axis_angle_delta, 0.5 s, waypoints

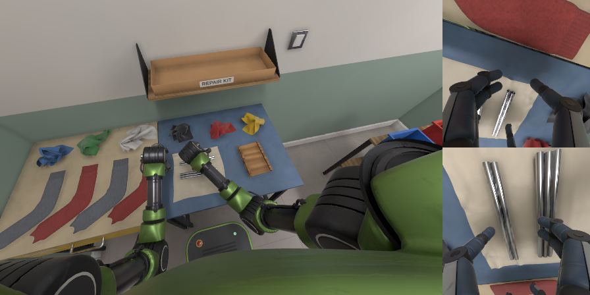R 514 24 820, 1 1 -100, -100 10 -1, 71, tips 0 -45 145, 12 44 147, -12 44 146. L 530 181 842, 6 0 -100, 98 21 6, 46, tips 0 32 146, 12 -31 147, -12 -31 146. Base. Camera 100 -15 1604, 51 -12 -85, -23 -97 0

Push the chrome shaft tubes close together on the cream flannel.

right position: 0.0 -0.5 0.0; rotation: -0.07 0.97 -0.23 3.0; gripper: 7.1; thumb: 0.0 0.0 0.0; index: 0.0 0.0 0.0; middle: 0.0 0.0 0.0
left position: 0.0 0.0 0.0; rotation: -0.76 0.16 -0.64 0.4; gripper: 4.6; thumb: 0.0 0.0 0.0; index: 0.0 0.0 0.0; middle: 0.0 0.0 0.0
base: 0.0 0.0 0.0
